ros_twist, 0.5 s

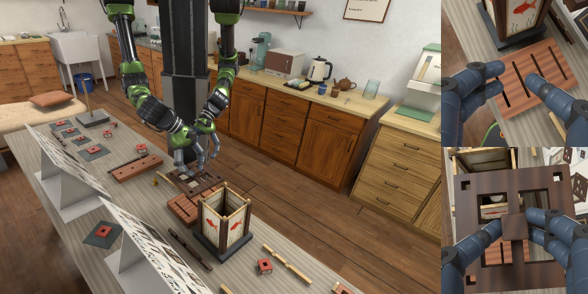R 550 196 277, 37 39 -84, 76 -66 2, 21, tips 0 -19 145, 12 19 146, -12 19 146. L 375 209 220, 59 24 -77, 37 -93 0, 21, tips 0 20 145, 12 -18 147, -12 -18 146. Base. Camera 1198 355 795, -84 -10 -54, -14 99 4

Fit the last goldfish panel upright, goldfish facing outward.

right_twist: {linear: {x: 0.043, y: 0.159, z: 0.021}, angular: {x: 0.01, y: -0.02, z: 0.04}}
right_gripper: {position: 0.006}
right_thumb: {thumb_x: 0.000, thumb_y: -0.002, thumb_z: 0.001}
right_index: {index_x: 0.000, index_y: 0.001, index_z: 0.003}
right_middle: {middle_x: 0.000, middle_y: -0.002, middle_z: -0.002}
left_twist: {linear: {x: 0.000, y: 0.001, z: 0.000}, angular: {x: 0.00, y: 0.00, z: 0.00}}
left_gripper: {position: 0.021}
left_thumb: {thumb_x: 0.000, thumb_y: 0.000, thumb_z: 0.000}
left_index: {index_x: 0.000, index_y: 0.000, index_z: 0.000}
left_middle: {middle_x: 0.000, middle_y: 0.000, middle_z: 0.000}
cmd_vel: {linear: {x: 0.000, y: 0.000}, angular: {z: 0.000}}
